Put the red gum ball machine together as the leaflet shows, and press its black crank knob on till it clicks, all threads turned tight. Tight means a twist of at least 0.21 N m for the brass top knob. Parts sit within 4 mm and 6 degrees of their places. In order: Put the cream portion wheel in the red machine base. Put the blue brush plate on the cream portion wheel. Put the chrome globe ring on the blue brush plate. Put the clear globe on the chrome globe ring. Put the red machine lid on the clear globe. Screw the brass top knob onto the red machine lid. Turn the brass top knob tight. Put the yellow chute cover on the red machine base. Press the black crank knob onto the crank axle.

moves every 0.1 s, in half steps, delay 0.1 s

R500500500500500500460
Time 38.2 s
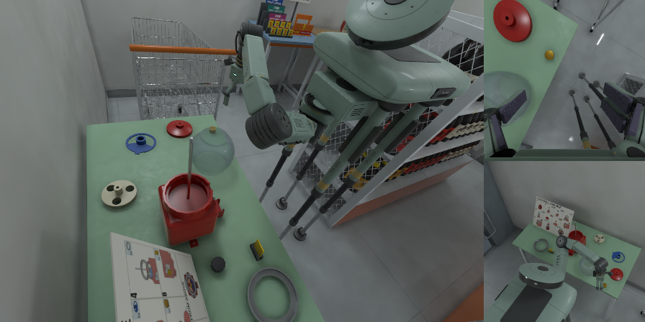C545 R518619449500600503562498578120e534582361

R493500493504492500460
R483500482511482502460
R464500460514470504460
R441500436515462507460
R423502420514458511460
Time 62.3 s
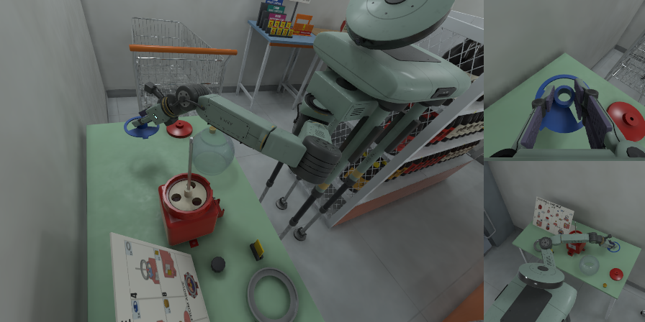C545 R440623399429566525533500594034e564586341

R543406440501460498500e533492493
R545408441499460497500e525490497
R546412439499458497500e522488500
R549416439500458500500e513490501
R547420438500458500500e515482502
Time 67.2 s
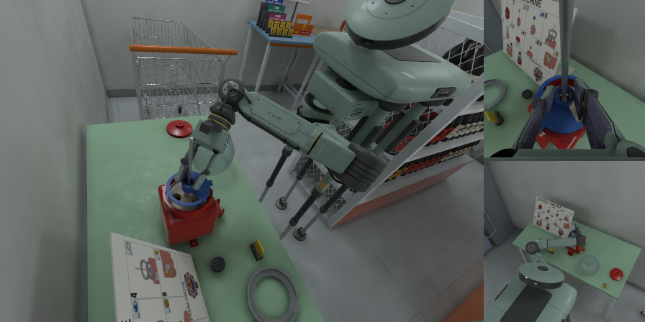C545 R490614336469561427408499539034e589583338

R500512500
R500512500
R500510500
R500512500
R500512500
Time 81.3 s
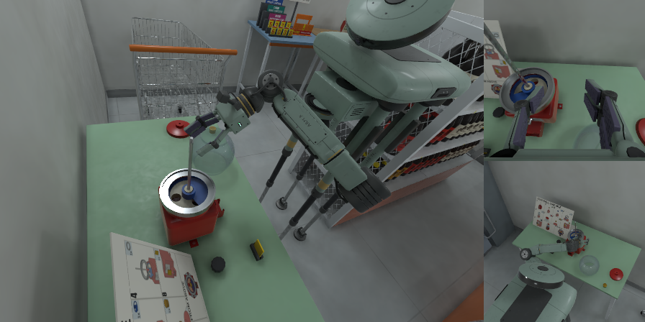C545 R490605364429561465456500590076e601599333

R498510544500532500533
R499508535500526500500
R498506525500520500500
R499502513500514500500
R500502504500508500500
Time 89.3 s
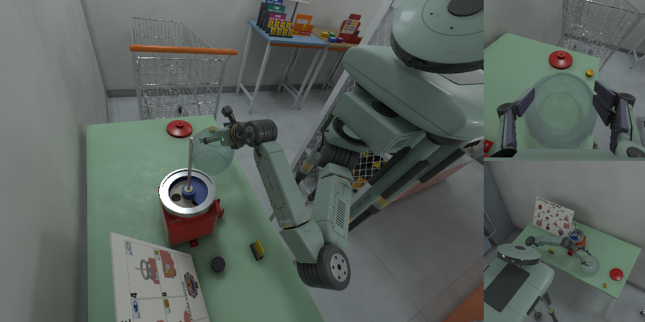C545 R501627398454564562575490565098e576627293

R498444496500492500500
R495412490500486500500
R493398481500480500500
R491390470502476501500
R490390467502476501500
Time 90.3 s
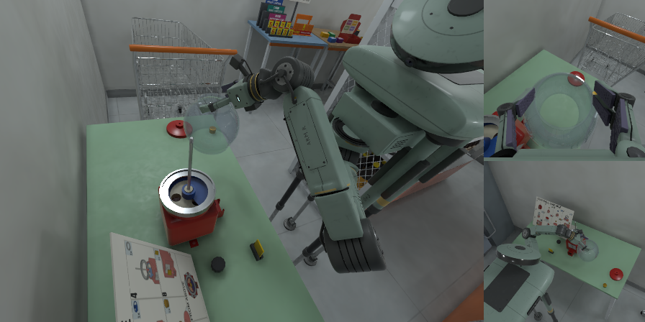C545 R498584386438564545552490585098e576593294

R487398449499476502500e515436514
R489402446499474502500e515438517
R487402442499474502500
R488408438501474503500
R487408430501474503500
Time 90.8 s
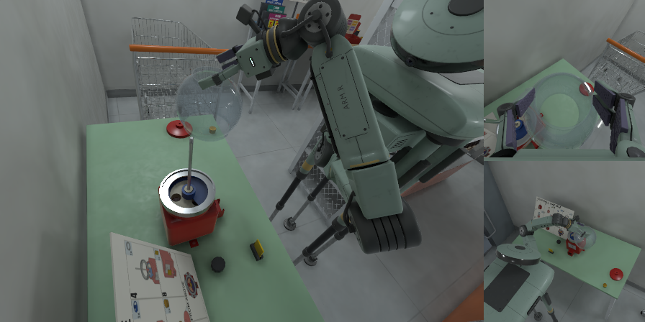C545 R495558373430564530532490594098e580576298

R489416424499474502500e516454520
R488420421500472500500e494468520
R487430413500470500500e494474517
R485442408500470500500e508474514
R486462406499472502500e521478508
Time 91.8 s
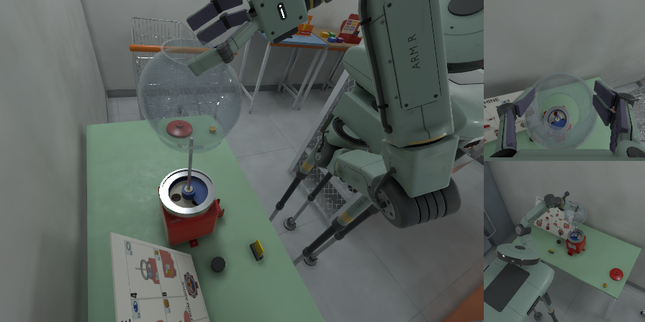C545 R490535335423564497488491599098e587563303

R501602498
R501606498
R502610501e516570467
R502610501e520566472
R502600501e529550481
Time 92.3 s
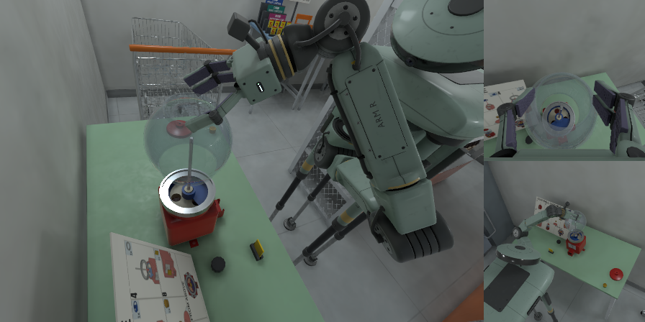C545 R490560334423564496487491599098e592578294

R503586499e529542485
R503564499e520528491
R500544500e509522494
R500522500
hold
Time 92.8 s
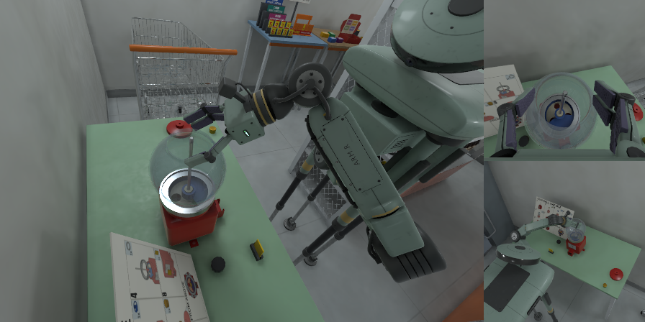C545 R489580334423564496487490599098e598589291

hold
hold
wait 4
R502502501
R502504501
R503506499
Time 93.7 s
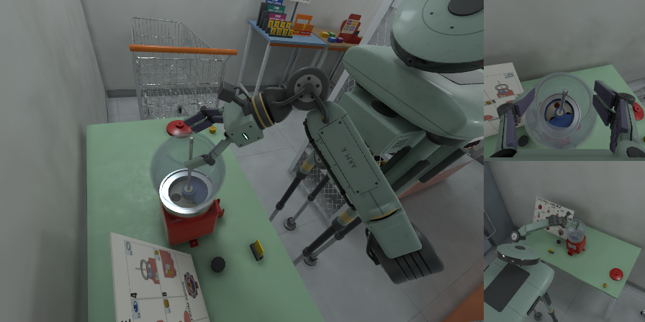C545 R490582334423564496487490599098e598590290

R503506499
R502506501
R500506500
R500506500
R500506500
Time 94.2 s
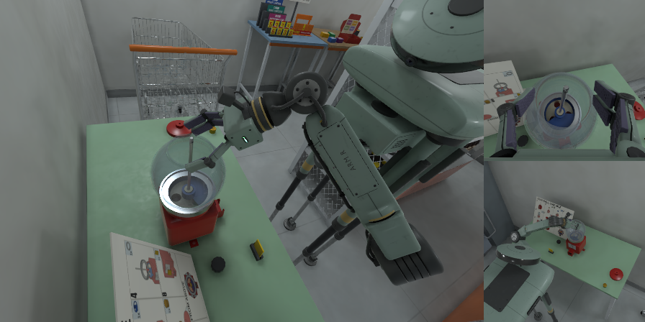C545 R490584334423564496487491599098e599591290

R502506501
R502506501
hold
hold
hold
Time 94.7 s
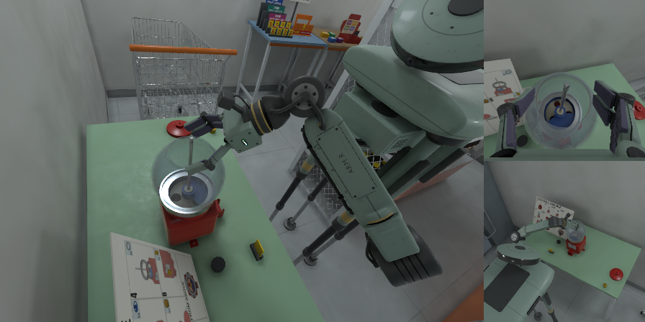C545 R490585334423564496487490599098e599592290

R500500500500500500517
hold
hold
hold
R500500500
hold
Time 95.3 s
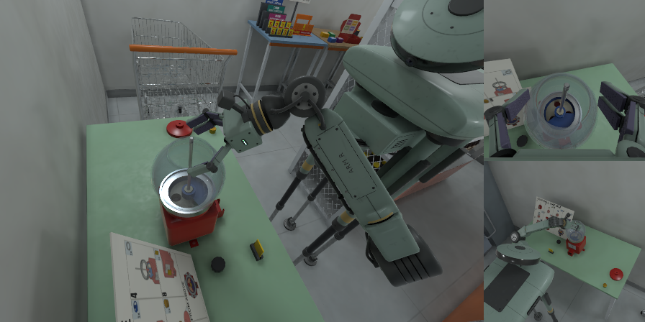C545 R490585334423564496487490599115e599592290

hold
hold
R518478502
R537454502
R559432504500502500500
R571426507501508498500
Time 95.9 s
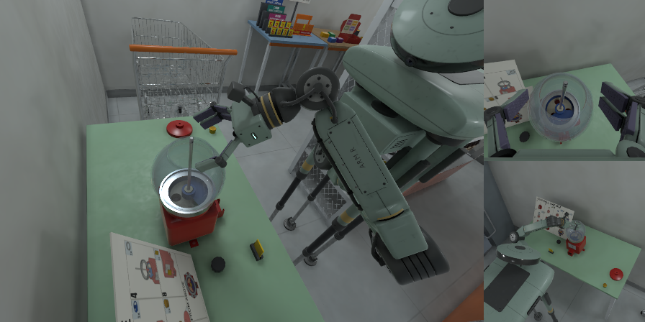C545 R495579335423564496487490599115e601590290

R585434519499516497500
R596448528500522496500
R600466545500528493500e523510498
R597482557500532493500e511514498
R585504575500532493500e502514497
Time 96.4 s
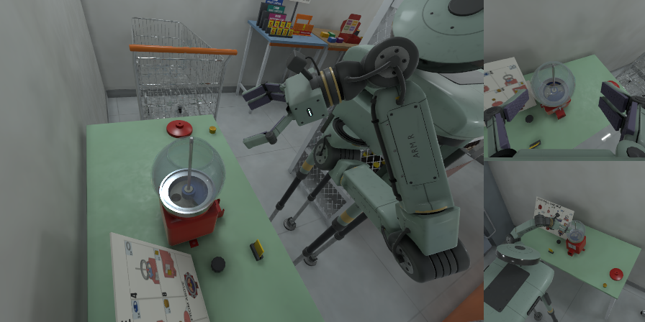C545 R518565342426566510505491599115e609588291

R571524586500530493500
R549542595500528493500
R525554599499524494500
R505564600500520496500
R491570599500518496500
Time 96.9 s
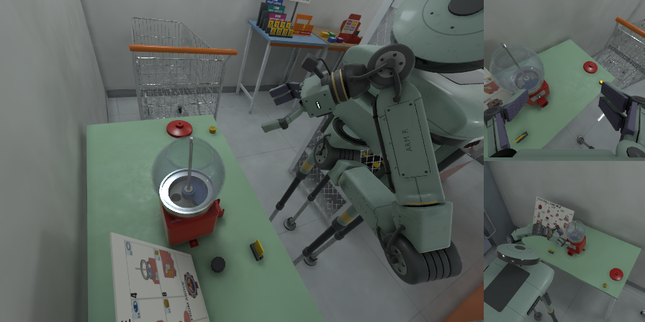C545 R531574365433569525527491596115e608590290

R477568592501512498500
R467568588501510498500e442480508
R458570587e439472511
R452570583502506501500e433468519
R447568580
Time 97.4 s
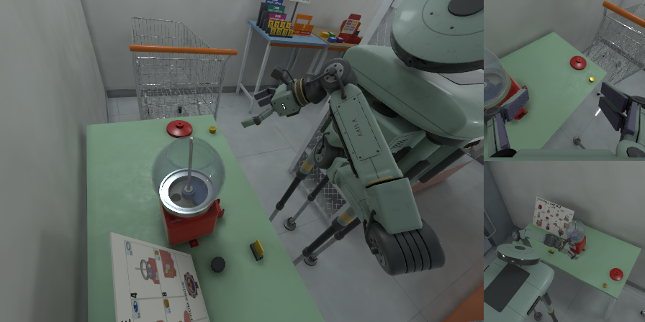C545 R523592388437571531535491593115e595585292

R443566578
R439566577502500501500e419452538
R437566573e395480542
R433564571501498503500e371512546
R430564569502496504500e372526551
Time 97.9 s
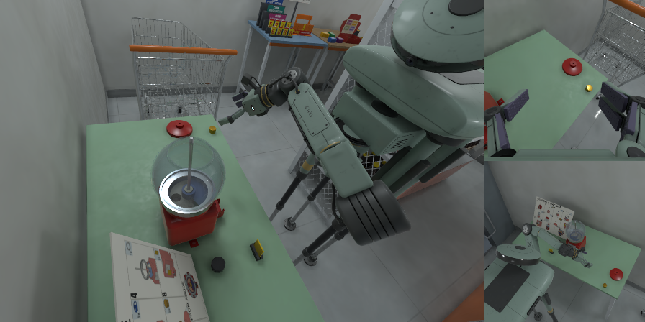C545 R508608408437570532536490593115e574575300

R427562570e389518559
R424562568501496503500e395528561
R420562565501494503500e395546564
R419564564502494504500e408546567
R421564561502494504500e425536566
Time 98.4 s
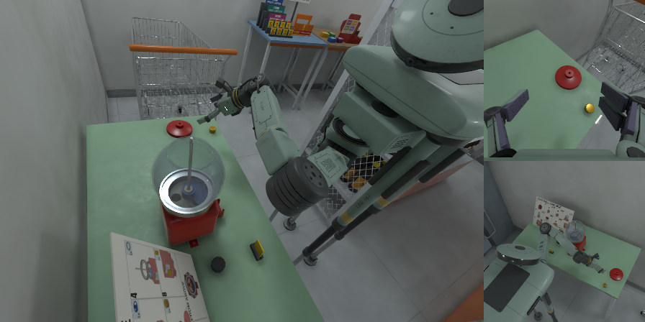C545 R489624425434569530532490594115e544582315

R423562558501494503500
R428560549501496503500
R435558542
R454548528502498501500
R470536517
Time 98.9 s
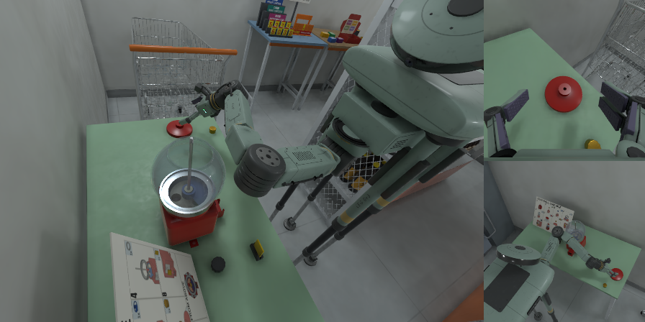C545 R471640438432568528529490595115e528591331

R486520508
hold
hold
hold
Re504472505
Re509446508
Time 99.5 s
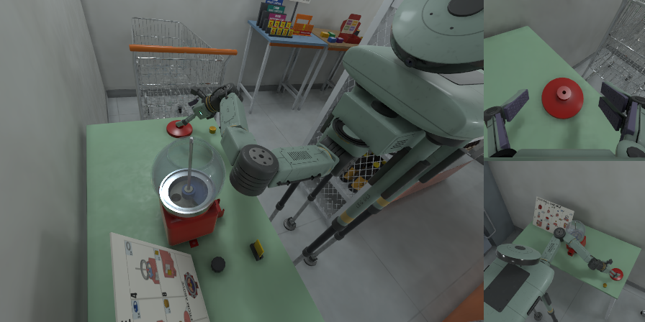C545 R468643439432568528528489595115e526594333

Re512434510
R500500500e513438513
Re510456511
hold
hold
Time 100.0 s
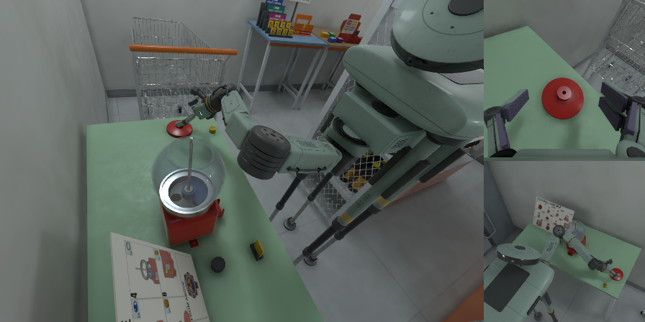C545 R468643439432568528529489595115e528580336

hold
Re506480506
Re511460512
Re514448519
Re512462515
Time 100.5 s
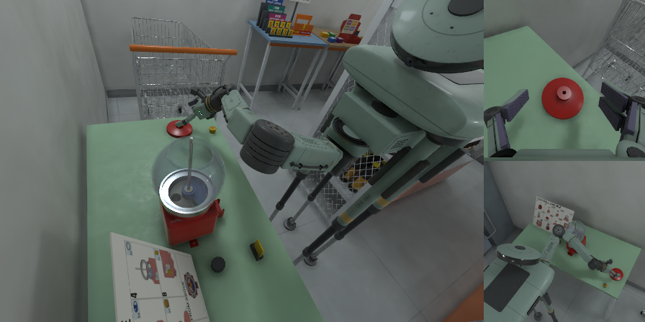C545 R468643439432568528528489595115e530576337

hold
hold
hold
R493518503500502500460e487528494
R486534508500502500460e473560494
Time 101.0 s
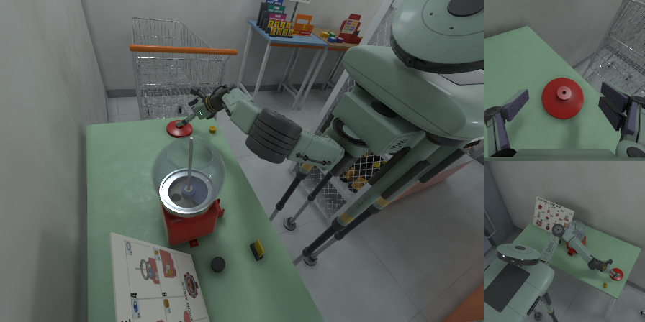C545 R468643439432568528528489595115e531571339

R482546510500502500460e468578494
R483546513501500503460e472578496
R487538509501500503460e481558500
R491528506500500500460
R495514504500500500465
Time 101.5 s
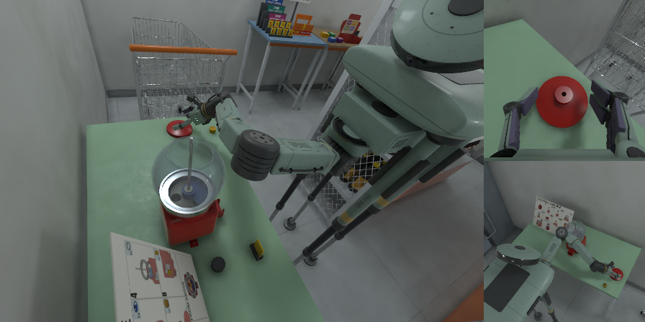C545 R464653441432567529530489595085e525588338

hold
hold
hold
R500500500500500500474
hold
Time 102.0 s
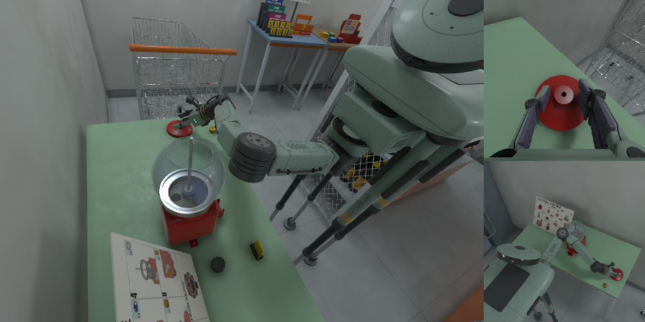C545 R464655442432567529530490595050e524590339

hold
hold
hold
hold
hold
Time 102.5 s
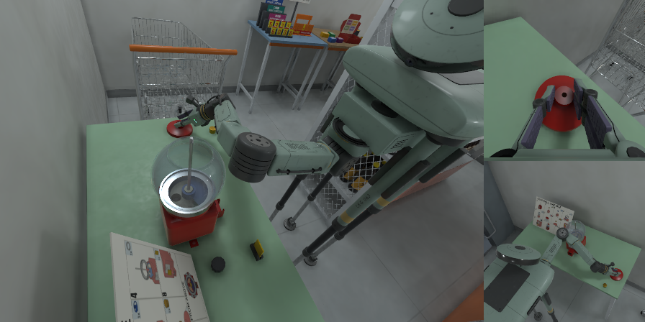C545 R464655442432567529530490595032e524589339

hold
hold
hold
R500470496
R505440489500496500500
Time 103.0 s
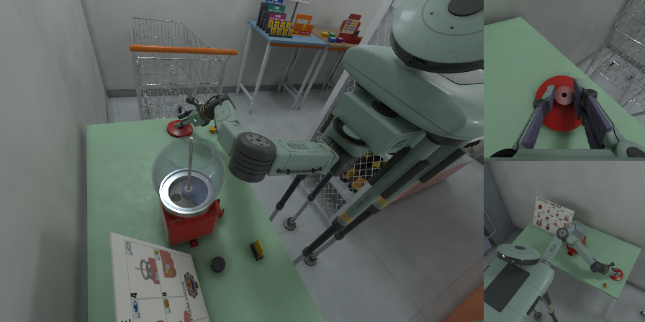C545 R464655442432567529530490595032e524589339

R516414472500494500500e527462472
R526408455500492500500e535474456
R534406439500490500500e541488439
R537410431502490501500e545500434
R539416428501492503500
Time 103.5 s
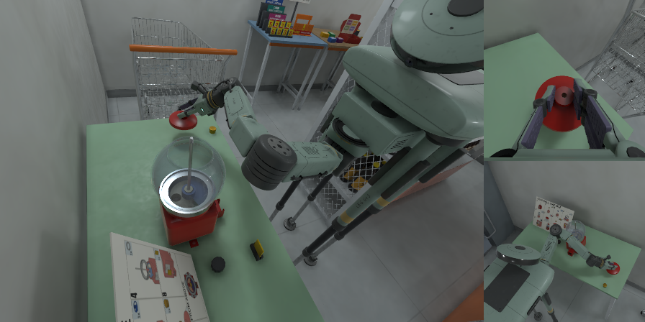C545 R470633432430567525524489597031e531583330

R540420426499492502500
R542422423500492500500e555500443
R543422421500490500500e555512440
R542428420500490500500
R543426418499492502500
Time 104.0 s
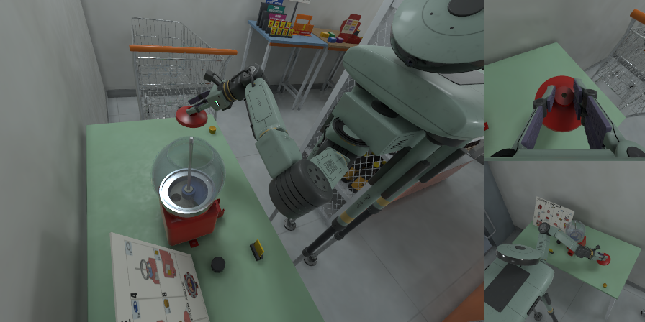C545 R481612412428566520517489598031e546582314

R544426416500492500500
R543426414500490500500
R543430414498490499500
R544430412498492499500
R543432411500492500500
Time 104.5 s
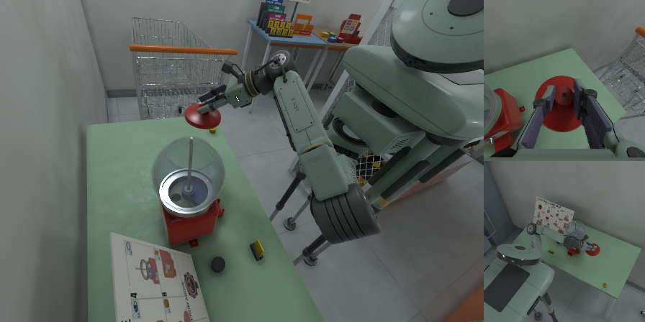C545 R492594390427566514510489599031e565580302

R541436410500490500500
R542438408500490500500e564516474
R541438405500490500500e573508478
R541440403500490500500e578506481
R539442402498490499500e572508484
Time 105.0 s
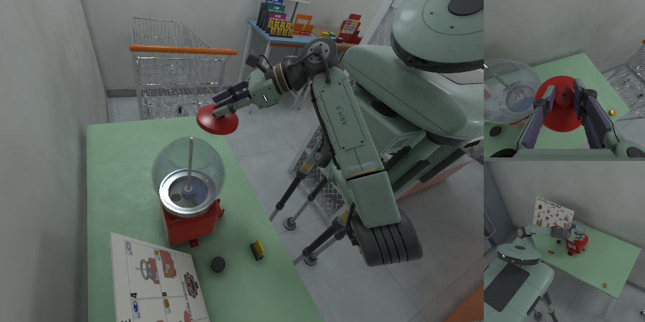C545 R503577367426566509502489599031e584583294

R538446399498488499500e560512488
R535452397501488498500
R528460404501490498500
R521468411500490500500
R506478435498490499500
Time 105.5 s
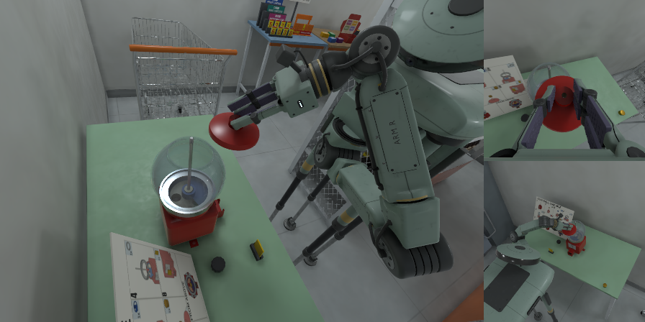C545 R513565342426567503494489599031e599586291

R494488458498492499500
R490496479
hold
hold
hold
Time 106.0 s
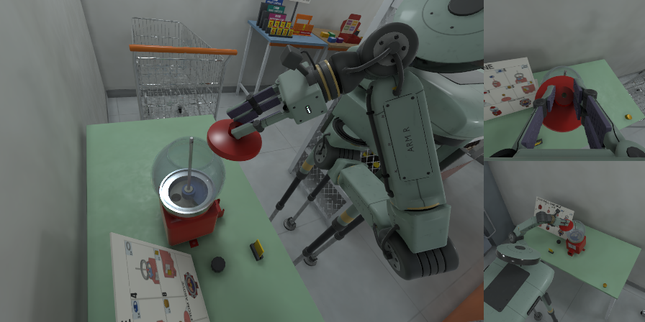C545 R512563334426567499489490599031e602586291

hold
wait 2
R475498498
R448500500
R425502499497500501500
R417500499e447486509
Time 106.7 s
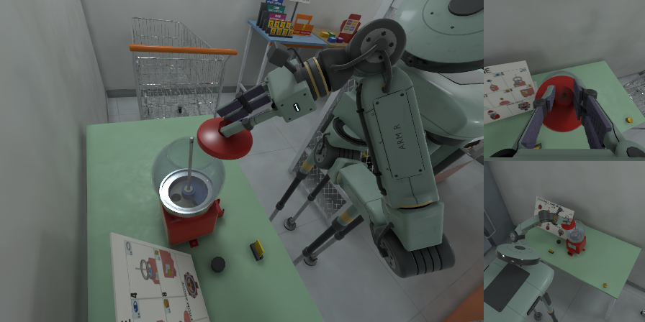C545 R505563334426568499489490599031e599585292

R427500499e451488509
R443504499e462494507
R467512500e479502503
R486518500
R497516501
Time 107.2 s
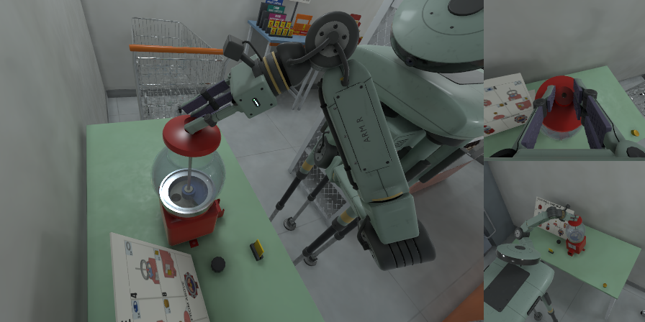C545 R490565334426567498489491599031e589583293

hold
hold
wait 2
R500502500
R500504500
R500506500
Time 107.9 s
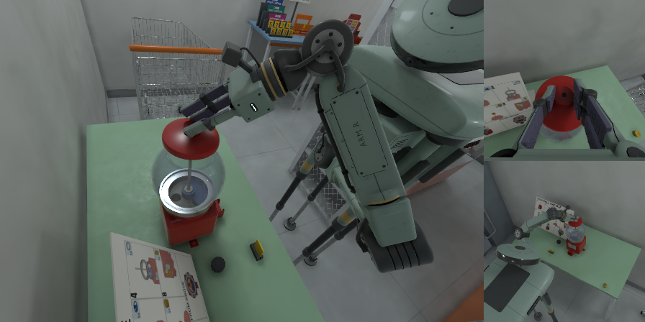C545 R490567334426567498489491599031e589585293

R500508500
R500510500
R500512500498500499500
R500512500
R500510500
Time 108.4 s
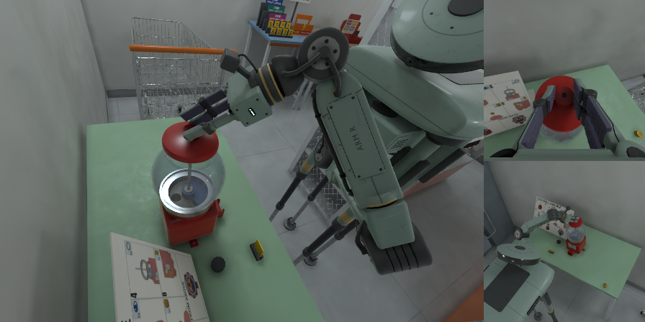C545 R490569334426567498489492599031e590586292

R500510500
R500510500
R500512500
R500500500500500500500
hold
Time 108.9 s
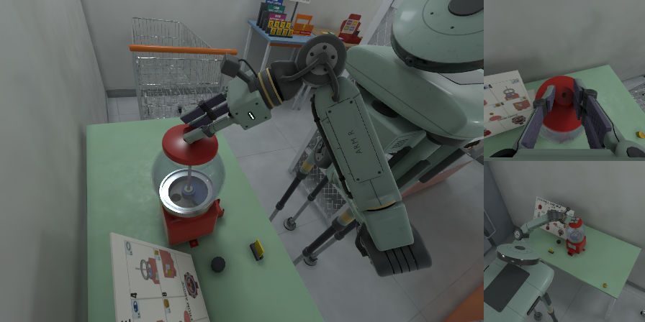C545 R490571334425566497489492599031e590587292

hold
hold
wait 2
R501500503
R500502504
R501502503
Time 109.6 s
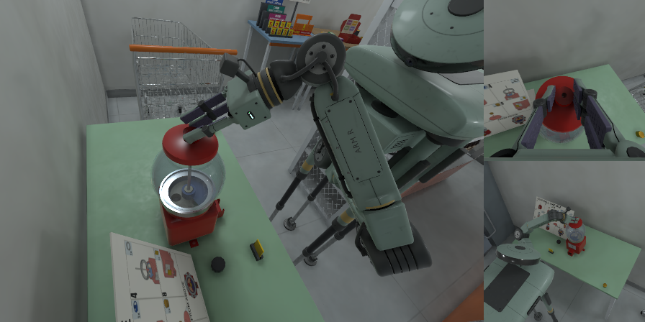C545 R490571334426567497489492599031e590587292

R502500501501500498500
hold
R503500499
R501500498
hold
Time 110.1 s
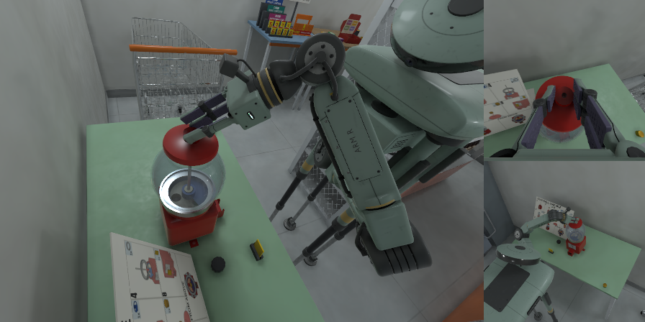C545 R490571334426567497489492599031e590587292

R498498499
hold
R497500501
hold
R499500502
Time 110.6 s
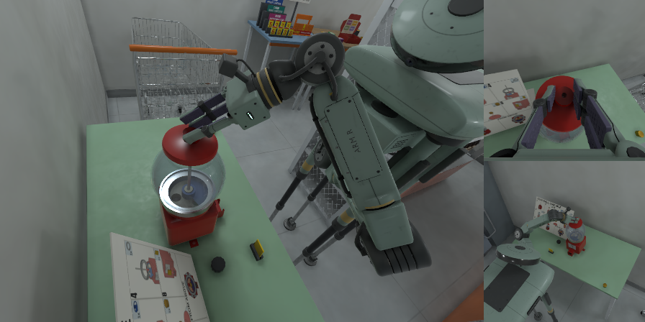C545 R490571334426568498489491599031e590587292

R501498503
R502498501
hold
hold
hold
hold
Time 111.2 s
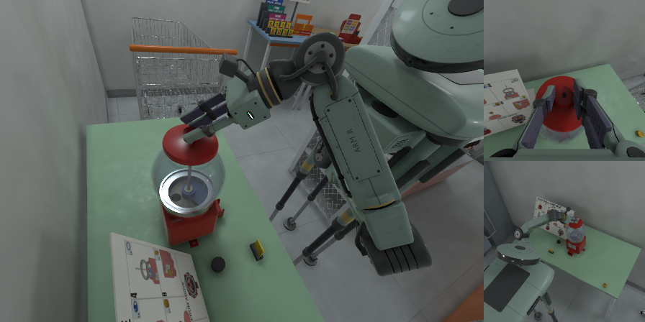C545 R490571334426568498489491599031e590587292

R500502500
R500506500
R500508500
R502510501
R502510501
R500510500
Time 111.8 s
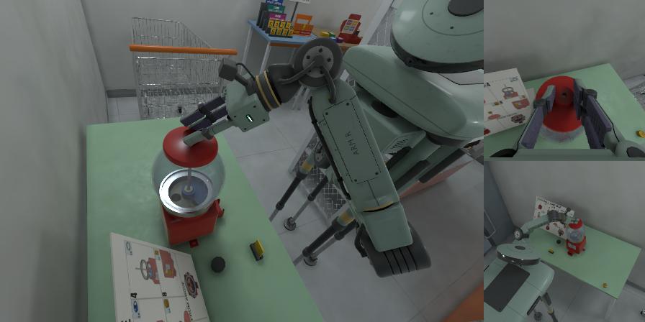C545 R490573334426567497489492599031e590588292

R500508500
R500508500
R500510500
R500510500
R500510500
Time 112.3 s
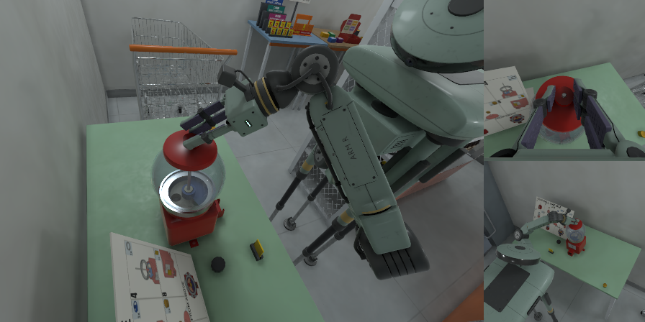C545 R490576334426567498489491599031e591589291

R500510500
R500508500
hold
R503502499
hold
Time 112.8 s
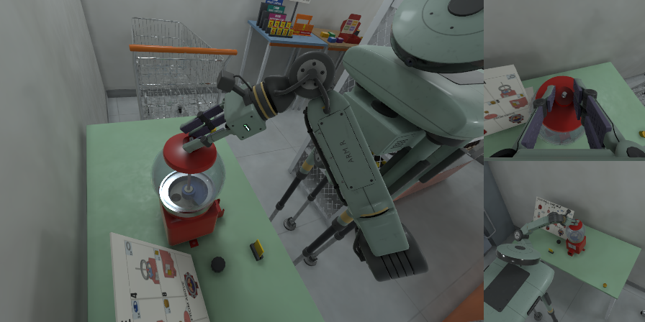C545 R490577334426567498489491599031e591591291

R500500500
R500500500500500500518
R500500500
R500500500
hold
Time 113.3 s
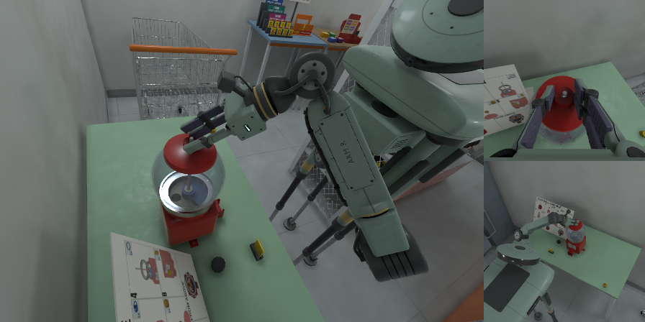C545 R490577334426567498489491599038e592591291

hold
hold
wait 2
R516478501500500500505
R534454503
R546440503500502500500
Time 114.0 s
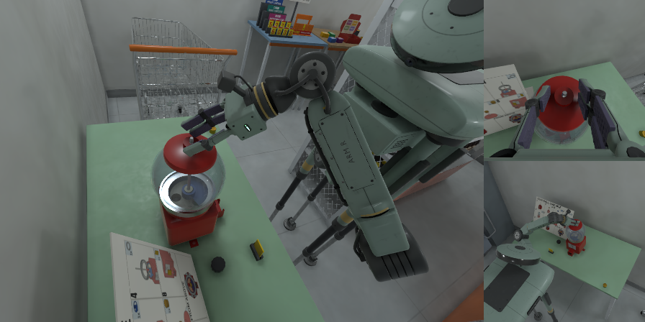C545 R491576334426567498489491599050e592590291

R542444508500506500500
R535464523498514499500
R530486545498522499500
R519514574497530498500
R511536595497532498500e463522498
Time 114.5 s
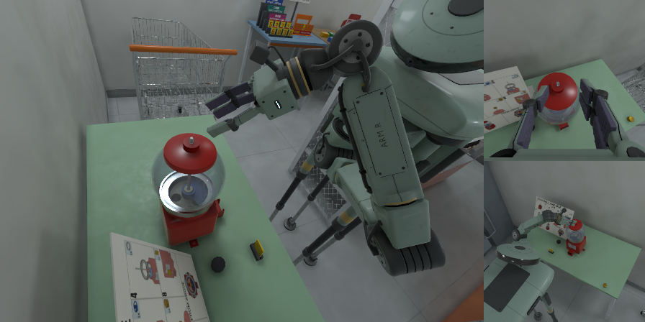C545 R501565339426568504498492600055e595585292

R504552602497532498500e455526500
R501558603499532497500e454526501
R500560600499530497500e453524503
R499564602498528499500
R498564596497526501500
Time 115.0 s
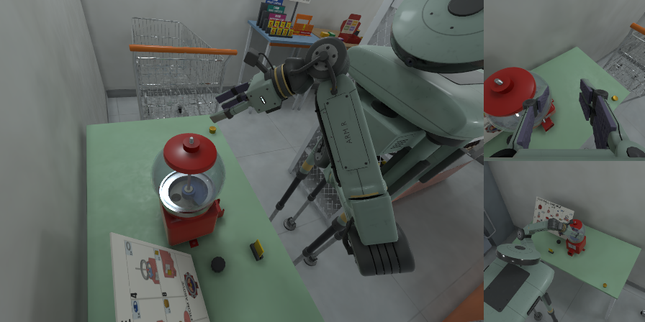C545 R503577365431569522526495597055e584591292

R499564594500526500500
R499566594500526500500
R499566594499524502500
R499570594499524502500
R500570593499524502500e439528521
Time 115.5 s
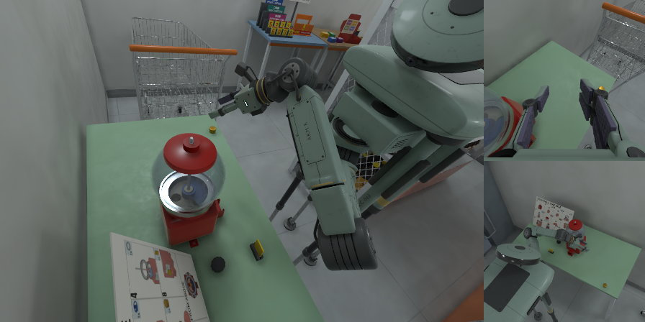C545 R502594389437569536546497589055e571595295

R502570589501524503500
R504574590501524503500
R503576588501522503500
R503578585501522503500
R502580582501522503500
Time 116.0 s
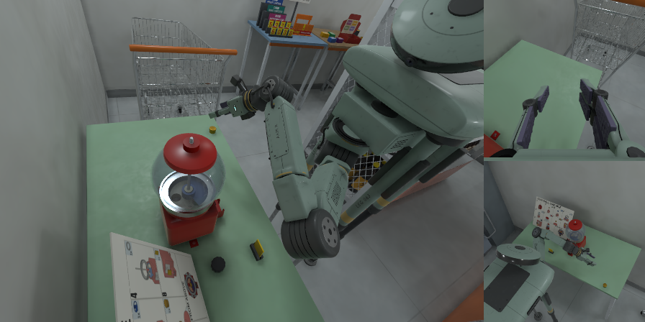C545 R503613413445568548564498577055e556602301

R503582580502520504500
R504584576502520504500
R501586572502520504500
R497582560501516503500
R496574552501514503500
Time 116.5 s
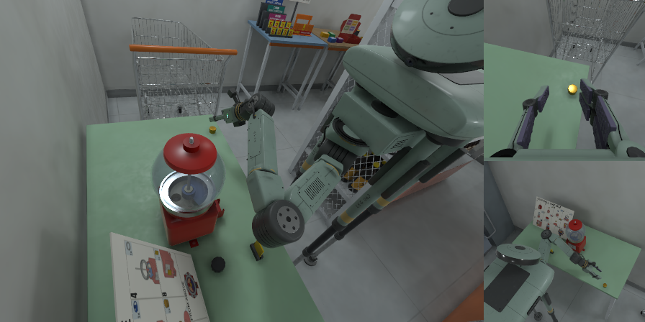C545 R503635434453566558577499564055e543613310

R493556533501510503500
R492540521500506500500
R495522508
hold
hold
